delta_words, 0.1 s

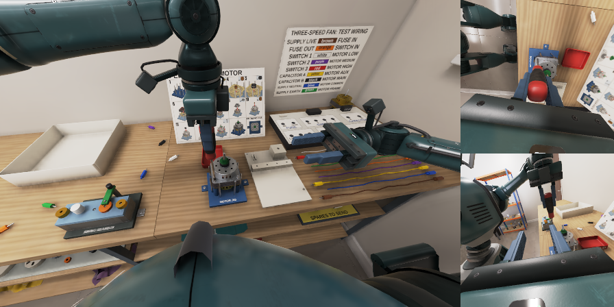R 163 233 247, -99 0 -16, -16 0 99, 48. L -48 221 266, 0 100 1, -3 -1 100, 29. Base. Head -10 45. Camera 473, 0 71 71, 100 0 0

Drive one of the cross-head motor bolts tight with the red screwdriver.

R right 0 L left 2 down 3 away 1 cw 29 close 29 B500500500 E500500
